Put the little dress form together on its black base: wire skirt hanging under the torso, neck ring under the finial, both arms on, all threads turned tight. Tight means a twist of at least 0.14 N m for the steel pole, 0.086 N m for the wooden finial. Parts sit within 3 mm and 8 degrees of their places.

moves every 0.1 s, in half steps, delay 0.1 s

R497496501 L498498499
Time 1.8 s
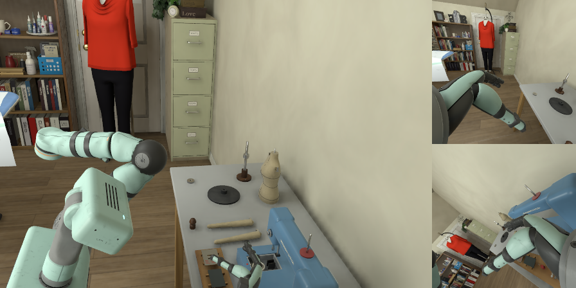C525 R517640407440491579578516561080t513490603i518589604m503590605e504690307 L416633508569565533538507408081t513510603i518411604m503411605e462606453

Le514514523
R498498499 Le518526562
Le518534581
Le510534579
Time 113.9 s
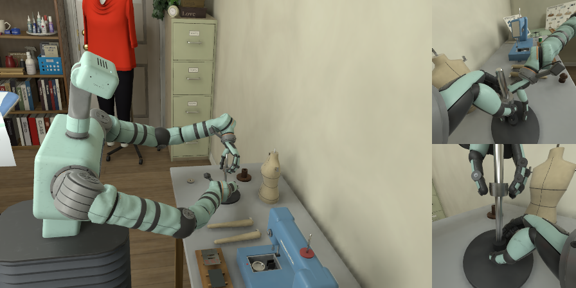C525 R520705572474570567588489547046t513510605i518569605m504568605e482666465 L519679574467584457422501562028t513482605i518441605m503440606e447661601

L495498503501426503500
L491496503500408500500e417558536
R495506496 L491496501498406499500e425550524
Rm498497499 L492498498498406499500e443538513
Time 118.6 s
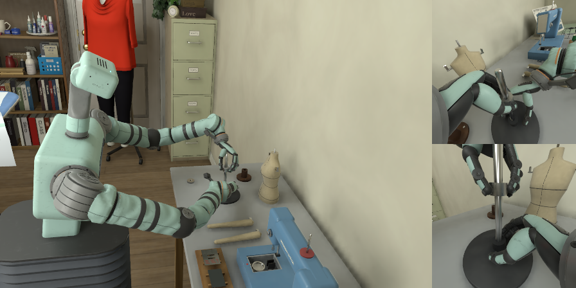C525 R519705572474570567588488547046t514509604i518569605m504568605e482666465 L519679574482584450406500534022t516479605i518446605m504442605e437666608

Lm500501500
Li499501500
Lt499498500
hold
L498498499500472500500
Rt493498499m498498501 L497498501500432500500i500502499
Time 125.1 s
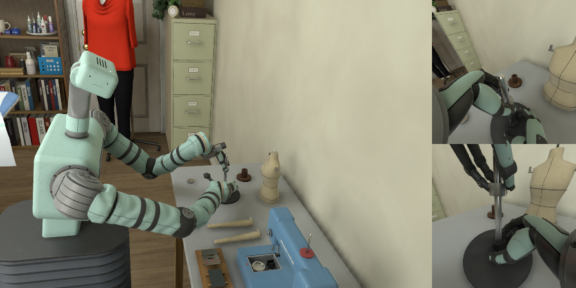C525 R519705572473570567588488547046t513510605i518569605m503569605e482666465 L519678574556583500502498400028t513482605i518441605m503441605e440686578

hold
hold
L499500497t500498500m500501500
Rm498496499 L499502496t500494500i500504500m500505500
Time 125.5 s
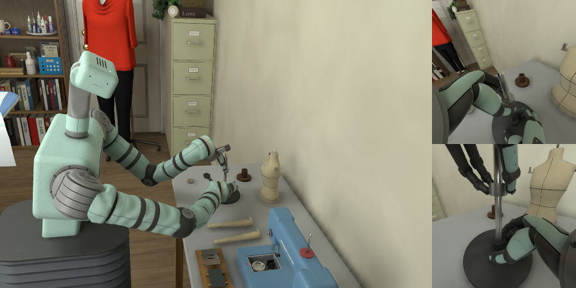C525 R519705572474570567588488547046t513510605i518569605m503569606e482666465 L519678574554584506512500401028t513481605i518441605m503441605e442687567

L499504497
Lt500494500i500504500e498502493
Rt496500499 Lt500497499i500501500m501501499
Lt500492498i500504499m501503499
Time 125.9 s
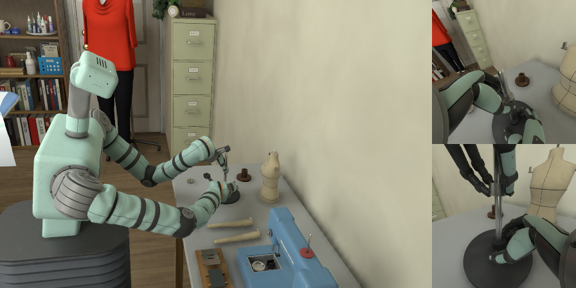C525 R519705572473570567587488547046t513510605i518569605m503569605e482666465 L519679574554584506512500401022t513478605i518443605m503444606e442688566

L500500500500508500500t501487496i499507498m501505498e496504501
L501498504500548500500t501486496i499508498e476508562
L502498507500592500500t501486496i499509498m500506498
R499508497m499495500 L501500509500612500500
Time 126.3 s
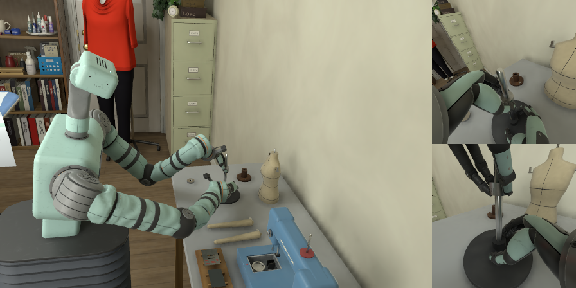C525 R519705572474570567587488547046t513510604i518569605m503569605e482666465 L519679574553584488477500403019t515476604i517445605m504444605e436689579

R499510497497500501500t496500500 L502498507499618502500t498487496i500507498
L501498504499620502500
R497508495 L500496506498618499500t493489496m500507498
Rt495501500 L503492509496616499500e500454546
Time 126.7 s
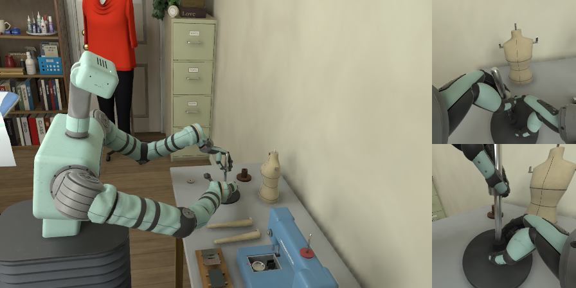C525 R519705572473570567587488547046t514509604i518569605m504569605e482666465 L519680573523585453410499456013t519471603i518447605m503445605e426678606

Rt495501500 L505490510496616499500t491493498e537454514
Rm497495500 L508490509496614499500t496492498i500506499e570446491
L508490507497614497500e596430470
L509488505497606497500i500504499m501503499e605418454
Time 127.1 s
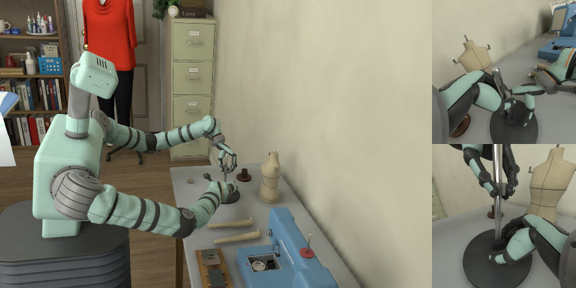C525 R519705572473570567587488547046t514510604i518569605m504569605e482666465 L519680573478584451408499539012t519472604i518448605m503447605e439667605

L510490501498596499500
Rt495500500 L506490500500574500500
L504488499501538498500
Lt492489496
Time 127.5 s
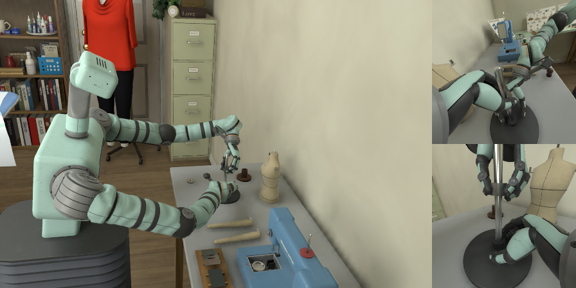C525 R519705572474570567587488547045t513511605i518569605m503569605e482666465 L519680574457584466439501580014t521473604i518447605m503446605e455653595

hold
hold
L499498497
Rt495498499
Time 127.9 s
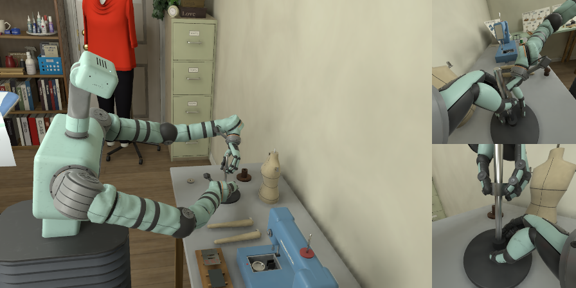C525 R519705572474570567587488547044t513511605i518569605m503568605e482666465 L519680574457584467440501580013t518472604i518448605m503446605e455653595

Lt495488495i499506498m501506498
hold
Rm499496500 L499498497
Rt496498500
hold
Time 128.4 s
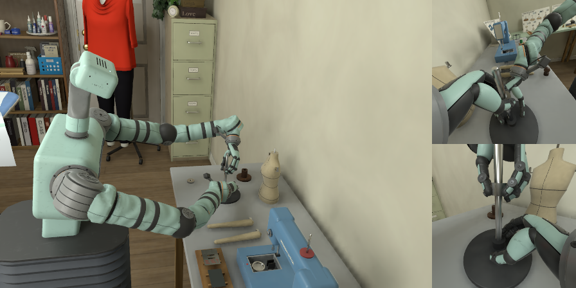C525 R519705572474570567588488547045t513511604i518569605m503568605e482666465 L518680573457584467440501580012t518472604i517448604m504446605e455653595

hold
Rt496497500 L503496499t496491497i500504499m500504499
L506492502t499497500i500501500m500501500
L506488502t500501500i500499500m500499500
R497508497 L504488501t500501500i500499500m500499500
Lt499501499i500498499m500498499
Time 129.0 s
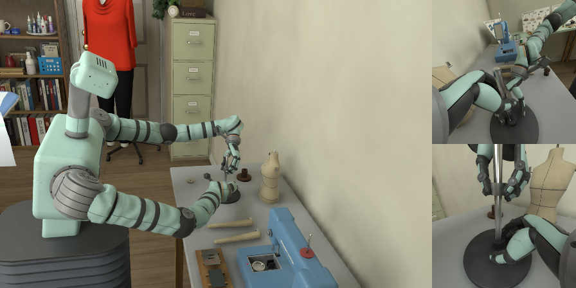C525 R519705572474570567588488547045t513511604i518569605m504568605e482666465 L519680574457584467440501580015t518474604i518447605m504445606e455653594

Lt499500499i500498500m500498499
Lt499501499i500497500m500497499
Rt496497500m498497500 Li500497500
Li500498500
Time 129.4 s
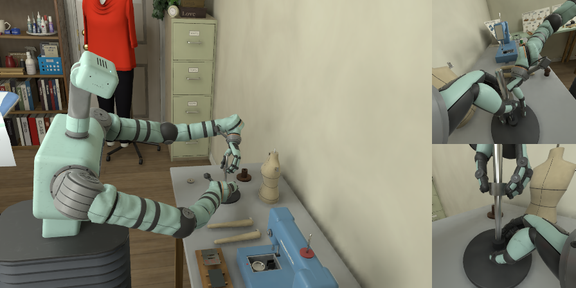C525 R519705572474570567588488547045t513511604i518569605m504568605e482666465 L519679574457584467440501580022t519478604i518444605m504442605e456652594

Lt499499500i500501500
Rt496496500
Lt499499500
Rm498498500 L499498497502494501500
L498498499502462501500t499498499
L495496503500426500500
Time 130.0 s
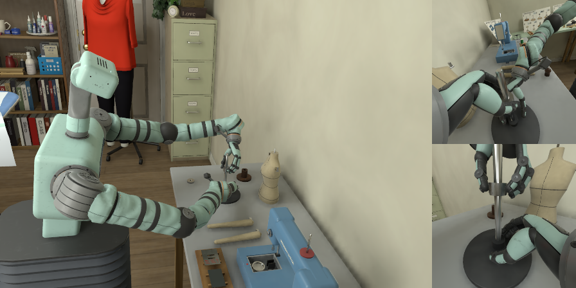C525 R519705572473570567587488547045t513511605i518569605m504568605e482666465 L520679574457584467439500579024t518479604i518444605m504441605e455652595

L492496504498406499500
L493496502498398499500t500497500e403570547
L492496499498394499500
Rm498498500 L492496498500394500500e433542518
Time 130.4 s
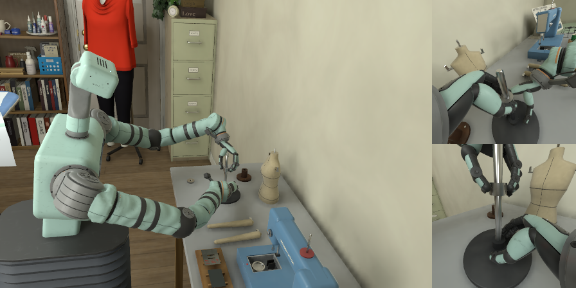C525 R519705572473570566587489547045t513511605i518569605m503568605e482666465 L520679574486585449403499526024t517478603i518444605m504441605e435668608

Rt496495500 L493498496500396500500e461534498
L494498494498394499500i499500500e490532480
Rm498498500 L494498494500394500500e520532456
L496496494500394500500e547538427
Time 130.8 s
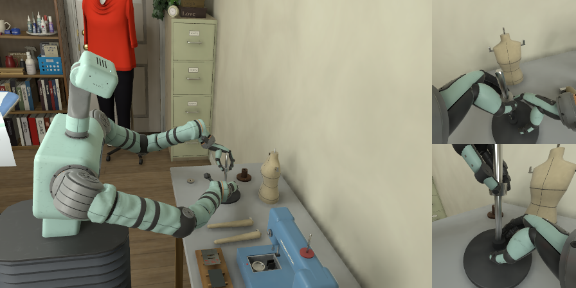C525 R519705572473570566587488547045t513511605i518569605m503568605e482665465 L519679574532584456420499440023t517477604i517443605m504441605e427677606

Rm498499500 L496494492502392501500t501500500
Rt496494499 L499494491503394499500t501500500i500502499e567556330
L499496491504424501500e547542347
L496500492503466503500e520514425
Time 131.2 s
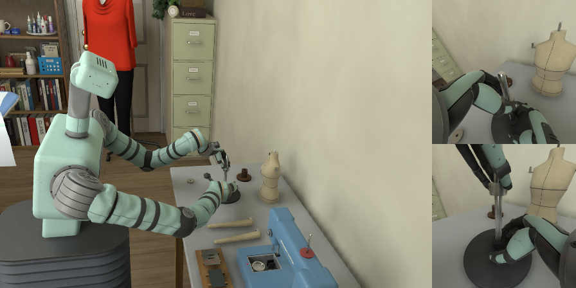C525 R519705572473570566587489547045t513510604i518569605m503569605e482665465 L519678574555583489483498401024t518478604i517443604m504441605e439688577

L499502497503492503500
hold
Rm498499501 L499500497t495503501i501498501m500501500
L499502497i501497501m500505500
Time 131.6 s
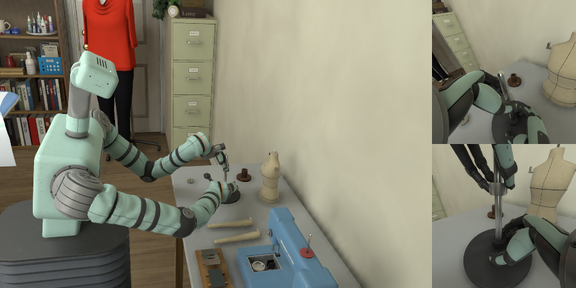C525 R519705572473570566587488547047t513509604i518569605m503569605e482665465 L519678574554584495492499400024t518478604i517443604m504441605e439688575

Rt497497500 L497506497503500503500
Lt498499500i499500500m500501500e499506491
Rt497498501 Lt500489498i499507499m500502499
L501500498t501480494i499512497m500505498e498502493
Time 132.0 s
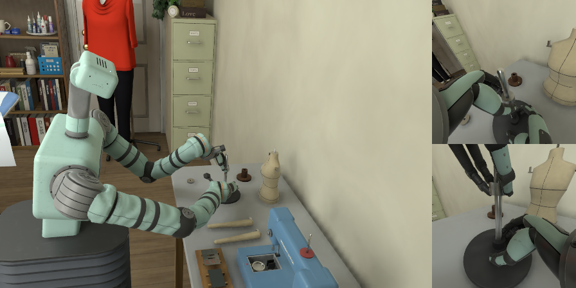C525 R519705572474570567587488547047t512508604i518569605m503569605e482666465 L519679574553585496492500400026t513480605i518440605m504443606e439689574

Rt497499500 L500498500500502500500t502477492i500515496m500508497e499500497
L501498503500530500500e484496550
L503498505500568500500t502479492i500516495m500509497
L502498507498592499500
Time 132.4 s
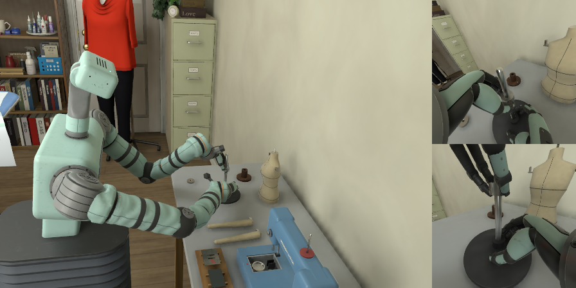C525 R519705572473570566587488547047t513509605i518569605m503569605e482665465 L519679574552585491483501402019t514475604i518443605m503444605e437689577

Rt497499500 L503498505498598499500m501507498
L503496503498584499500t498478491
L502496501498566499500
L500494500498554499500t494479492i499513496
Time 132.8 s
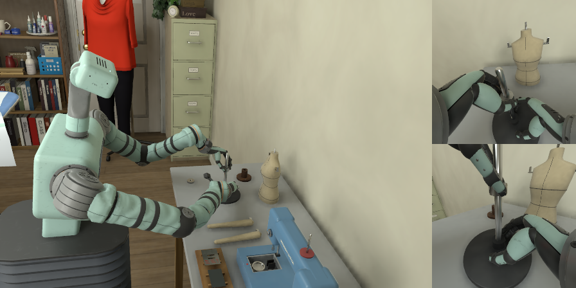C525 R519705572473570566587488547047t512509605i518569605m503568605e482665465 L519680574536585461426500432017t519475604i518445605m503445604e428682601

Rt497501500 L499494504498550499500
R497506497 L500492506499550497500t493482493i499511496m501510496
Rt497501500 L499492508499550497500
L499492508498550499500
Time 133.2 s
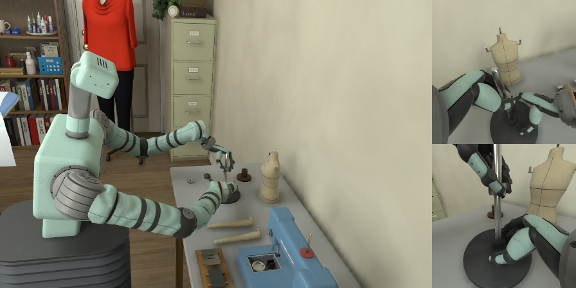C525 R519705572473570567587488547047t513509605i518569605m504568605e482666465 L519680573519585450406500466013t518471603i518448604m503444605e426677607

R499508497 L501492509500548500500t492485494m501510496
L503492509500548500500
Rt497502499 L503492509500550500500i499506498m501510496
R499510497 L505494510500550500500
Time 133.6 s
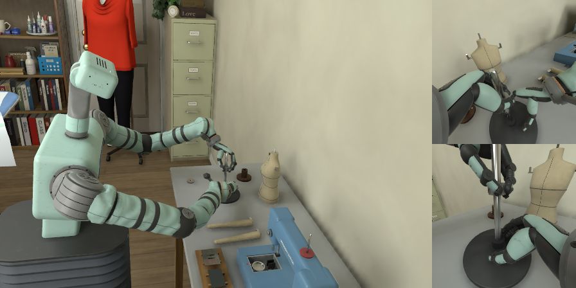C525 R519705572473570567587488547046t514509605i518569605m504569606e482665465 L519680573497584447400500506008t516468603i518452603m503445605e431671608

L505494510500548500500
Rm497499500 L505494510500548500500t492488494i500502499m501510496
L506494508500550500500
Rt495500500m497497499 L508496509500550500500t492490495i500501500
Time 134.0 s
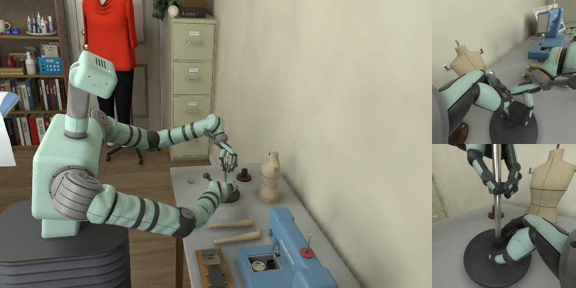C525 R519704572473570567587488547046t515511604i518569605m504570606e482665465 L519679573480585450407500538004t516466602i517454602m503446604e438667606

Rt494499500 L508496507500548500500t492492496i500503499m500508497
Rm497496499 L508494507500534500500t492492496m500506497
R503510497t493498500
Rt492497500m498495499
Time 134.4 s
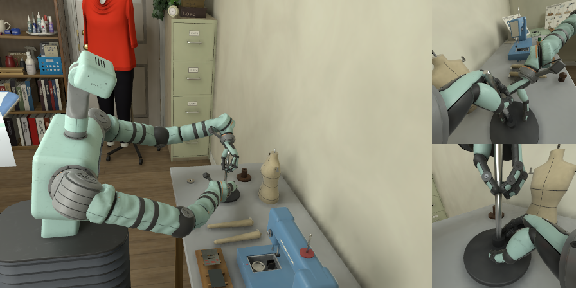C525 R518704572473569567587489548045t516512604i518569605m503571605e482665465 L519679573466585459425501566002t516466602i517456601m504448604e448659601

Rt491497500m498494499 Lt491491495
L502500501500500500500
Rt490496500m498494500 Lt490491495
Rm499494500
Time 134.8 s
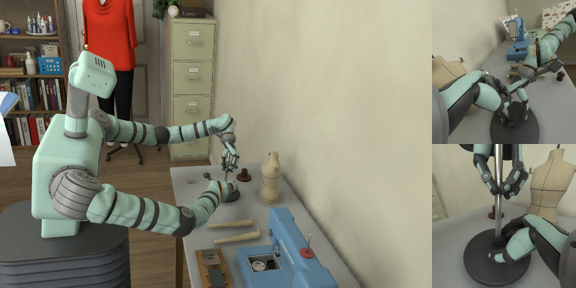C525 R519704572473570567587489547045t515512604i518569605m503570605e482665465 L518680573466585459425501566001t516466601i517456601m504448604e447660601

Rm499494500 Lt490492496
Rm499494499
R501510498t491496499 L506496508t495496499i500501500m500503499
Rt490496499m499493499 L509494511499502502500t500499500i500500501m500501500
Lt500501500i500499500m500499500
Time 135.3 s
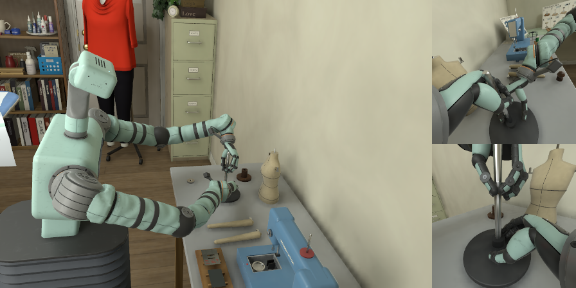C525 R519704572473570567587489547046t515511604i518569605m503569605e482665465 L518680573466585459425501566003t517467602i517456602m504448604e447660601

Lt498500499i500498500m500499499
Lt497500499i500498500m500499499
Lt496499499i500499499m500499499
Lt494503500i500495500m500496500
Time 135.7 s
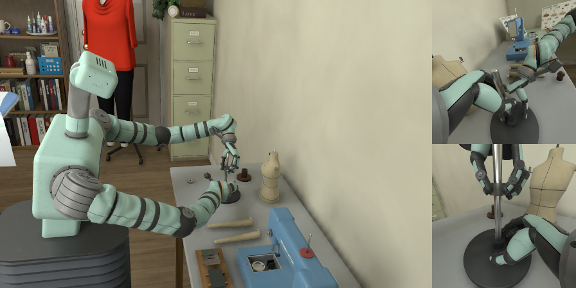C525 R519705572473570566588489547047t511509604i518569605m503569605e482665465 L519680573465585460425501566015t519474603i518449604m504444604e448659600

Lt493505500i500492501m500495500
R495508496t494499500m500495500 Lt492506500i499491501
L500496500t493505500i499492501m500499500
Rt495500500 Li500498501m500501501
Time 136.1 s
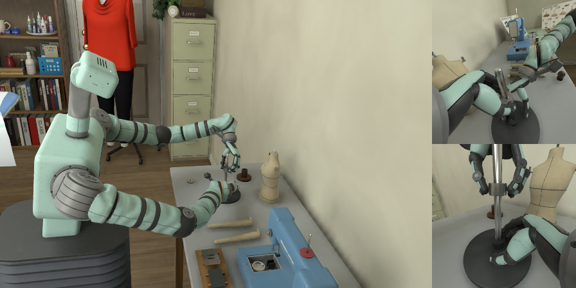C525 R520705572473570566588489547047t512509604i518569605m503568605e482665465 L520679574465584459425501566028t512480604i517440604m504439604e448658601

Lt501501501i501501501
L498496499500482500500t503499501
L499498502499448502500
Rt495500499 L496498505499426502500i500501500
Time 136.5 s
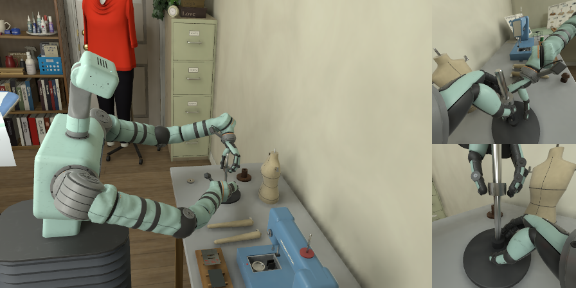C525 R520705572473570566588489547046t512509605i518569605m504568605e482665465 L520679574469584456418500558029t512482604i518440605m504441605e447660602

L494496504499420502500
L495496503497420501500e435540525
Rt496500500 L495498503498420499500
Rm499495499 L496498501498436499500
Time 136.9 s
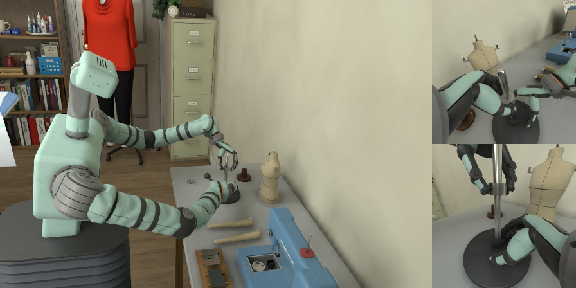C525 R520705572474570566588489547046t512509604i518569605m504568605e482666465 L520679575499584446400499501028t513481605i518440605m504441605e431669610

L498496499498470499500
R496506499t496500500
hold
hold
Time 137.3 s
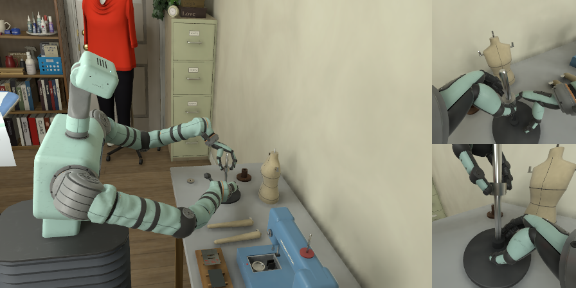C525 R520705572473570566588489547046t512509605i518569605m504568605e482665465 L520679575511584446402500480028t513481605i518441605m504441605e426671612

R494508498 L497500495t500499500i500505500m500505500
Rt497501500 L494500494503500499500
Rm499495500 L496500494i500506500m500505500
L499498497500500500500t500498500i500501500m500501500
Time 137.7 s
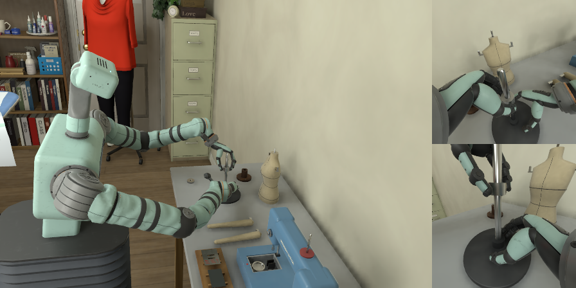C525 R519705572473570566587489547046t512510605i518569605m504569605e482665465 L520679575511584447402500480024t513481605i518444606m504444606e426672612

Lt500492498i499505498m500503498
L499498497500504500500t501484496i499510497m500505498
L499498497500520500500t502477493i499515495m500508497
Rm498495500 L501498498500540500500t502478492i499516494m500509497
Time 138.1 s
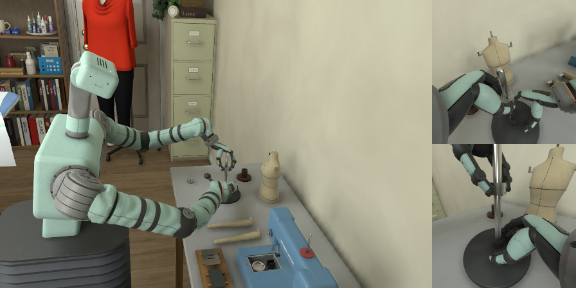C525 R520705572473570566587489547046t513510605i518569605m504569605e482666465 L520679575509584446401500483020t513477604i518445605m503444605e426672612

L503498499500548500500t502478492i499517494m501510497
L503496499500550500500e540484481
Rt498501500 L503496499500550500500t498478492m501508498
L501496498500550500500
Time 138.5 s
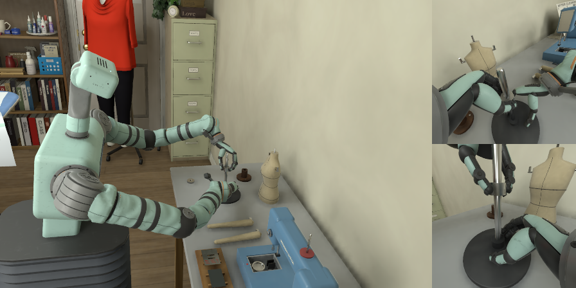C525 R520705572473570566587489547046t512509605i518569605m504568605e482665465 L520679575490584446402500518018t517477604i517446605m504446605e431668610

R494506498 L501496498500550500500
L501496498500552500500t495478491
L502496501501552503500
R496508499 L503494503501550503500
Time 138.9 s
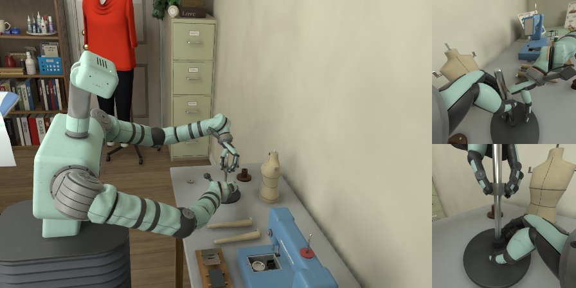C525 R519705572474570566587488547046t513510605i518569605m504569605e482665465 L520680574471584453416501554015t517474604i517448604m503446605e441663605

L503494503502550501500t493480492i501512495m501509496
Rm498495499 L506494502502546501500
L506494500502528501500t492480492i500509497
Rt497499499 L504496501502510501500
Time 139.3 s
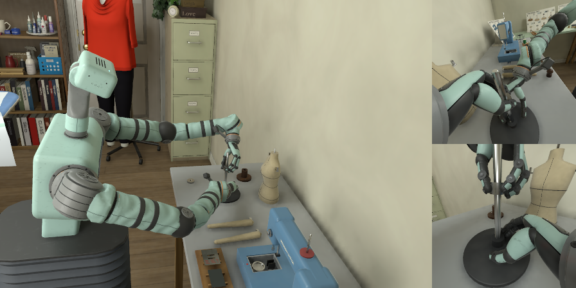C525 R519705572474570567587488547045t514511605i518569605m504570606e482665465 L519679574457584466438501579012t518475604i518453603m504447605e454652596

Li499505498
Rm498493499
Rt496498500 L501500498500500500500
Rt496498500 Lt491480492
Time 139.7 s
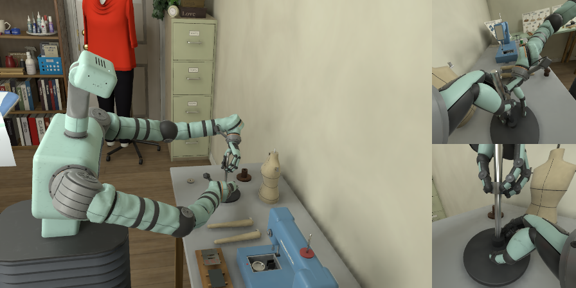C525 R519705572474570567587488547045t514511604i518569605m504570605e482665465 L519679574457584467440501580012t517474604i518452603m504447605e456650595

Rt496498500m498493499
Rm498492499
Rt496497500 Lt493483494i500504499m500507498
R499510496 L506496502t496493498i500502499m500503499
L507496504503500503500t500501500i500499500m500499500
Rm498492499 L507496504
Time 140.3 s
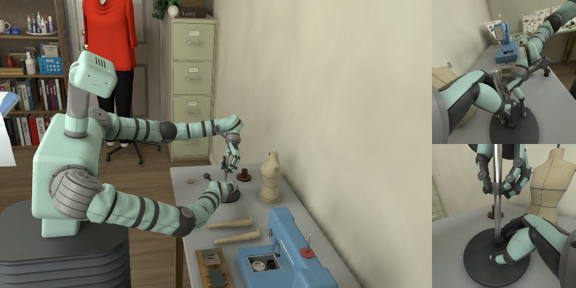C525 R519705572474570567587488547046t513511604i518569605m503570605e482665465 L519680574457584466440502580012t517474604i518452604m504447605e455651595

Rm498492499 Lt500501500i500499500m500499500
Rm498492499 L500494500t499501499i500500499m500498499
Lt499502499i500498499m500496500
R497508495 Lt498501499i499499499m500497500
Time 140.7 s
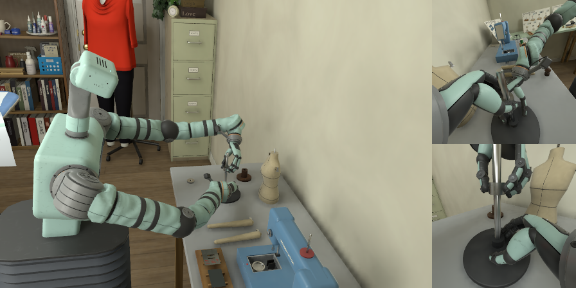C525 R519705572474570567587488547046t513510604i518569605m504569605e482665465 L520679575456584467440500580021t518479604i519447604m504444604e456649594

Rt497499500
hold
L499498497500498500500
L498498499500472500500
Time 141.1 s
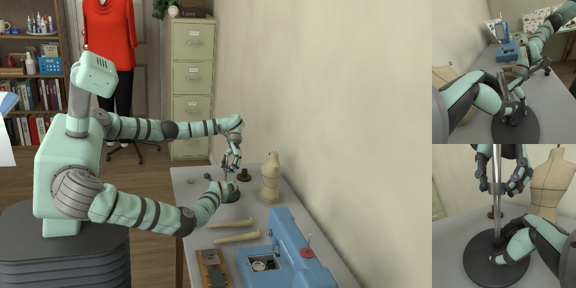C525 R519705572473570567587488547046t513509604i518569605m504568605e482665465 L520679575456584467440500580024t517481604i518446604m504442605e456649594

L497496501502436501500t499498500i500501500
Rt497500500 L495496503502414501500
L493498502500404500500t500497500
L493498502498402499500e410552545
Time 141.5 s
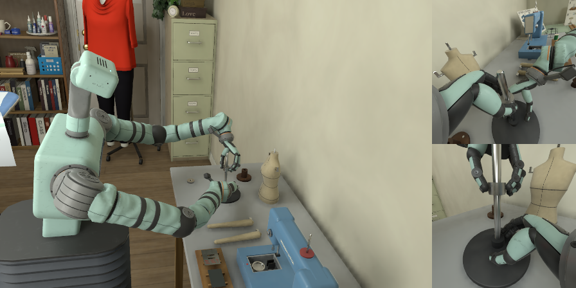C525 R519705572474570566587488547046t513509604i518569605m503568605e482665465 L520679575476584452409498542024t516481604i518446604m504442605e443660605

Rm498493500 L494496500498400499500t501497500
L494496498499424497500
L497496497497464497500t501497499
Li501502500
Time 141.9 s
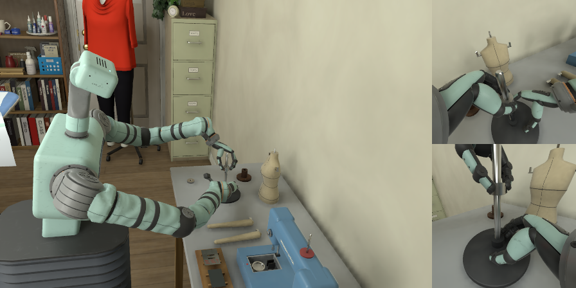C525 R519705572474570567587488547046t513510604i518569605m503569605e482665465 L520679575510584447402500481023t516479604i518446604m504442605e426668614

hold
Rt498500500
L498498499502500501500t496501501i499496501m499504501
Rt498501500 L497500501t496502501i499495501
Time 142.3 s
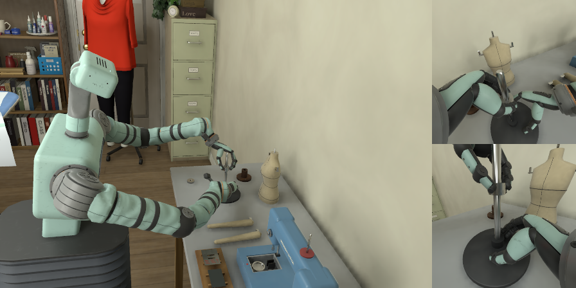C525 R519705572474570567587488547046t513509605i518569605m504568605e482665465 L520679575511584446402499480023t516480604i519446604m504443605e426668614

Rm498494499 L497500501m499504500
Lt499497500i500501500m500501499
Lt500487497i500508498m500504498
Lt501479494i499513496m500507497
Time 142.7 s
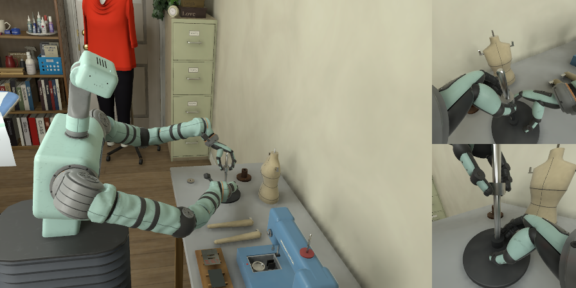C525 R519705572474570567587488547046t513510605i518569605m504568605e482665465 L520679576511584447402499480023t513480604i518443605m503444605e425668614

L499496497500510500500t501484496i499509498m500506498
L501496498500530500500i499509498m500507498
L504496499500546500500m501507498
Rt498501500 L504496499500550500500
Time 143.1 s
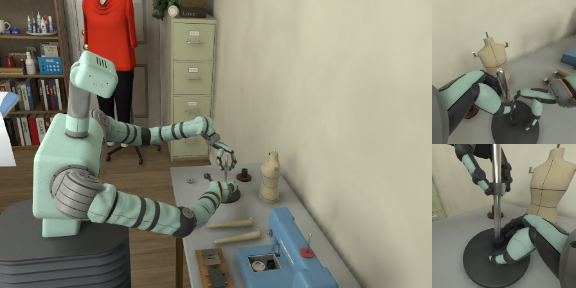C525 R519705572474570567587488547046t513510605i518569605m504569605e482665465 L520679576502584446400499495020t514478604i517445605m503446605e427667614

L503496499500550500500t499484495e541488477
L503496499500550500500
L503496497500550500500t496482494i500510497
L503496499502550501500t495480493i500512496m500506498
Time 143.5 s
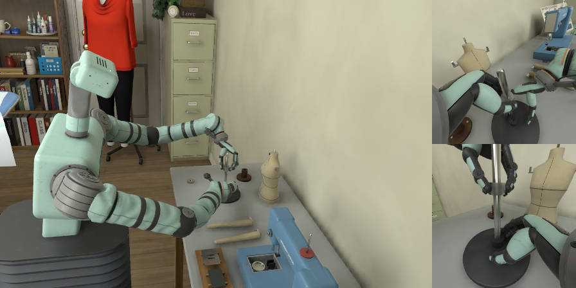C525 R519705572473570567587488547046t513510605i518569605m504569605e482665465 L520679575480584449407500537018t517477604i517447605m503446605e437663609

L502496501502550501500t495478492i500512496m500507498
Rt498501500 L504496499500550500500m500508497
L504496501502550501500t494479492m501508497
L504496501502550501500
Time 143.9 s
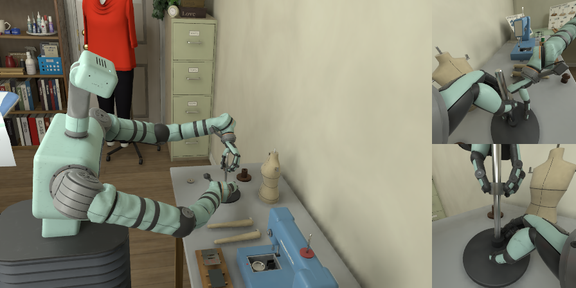C525 R519705572474570567587488547045t513510605i518569605m504568605e482665465 L520679575465584458424501565017t518477604i517448604m503447605e446657603

L504496501502538501500
Rm498494499 L504496501502518501500t492479492
hold
Rt497499499 Lt491479492i500508497
